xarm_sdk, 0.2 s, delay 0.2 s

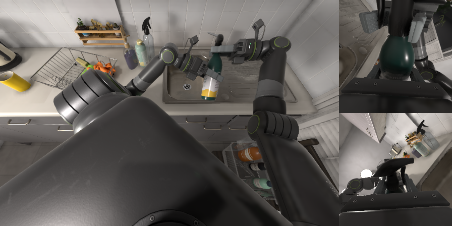R 523 220 286, -57 81 -13, 60 30 -74, 46. L 473 151 224, 44 -83 -34, -43 -53 73, 68. Camera 102 48 572, 33 32 -89, 70 -71 0
right.set_servo_cartesian([522.9, 220.1, 285.6, -100.2, -41.4, 41.7])
right.set_gripper_position(353)
left.set_servo_cartesian([473.1, 150.9, 224.3, 114.7, -36.1, 12.9])
left.set_gripper_position(523)

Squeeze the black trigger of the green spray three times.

right.set_servo_cartesian([523.1, 219.6, 285.4, -100.2, -41.7, 41.7])
right.set_gripper_position(583)
left.set_servo_cartesian([471.9, 150.0, 226.5, 114.4, -36.4, 12.9])
left.set_gripper_position(450)
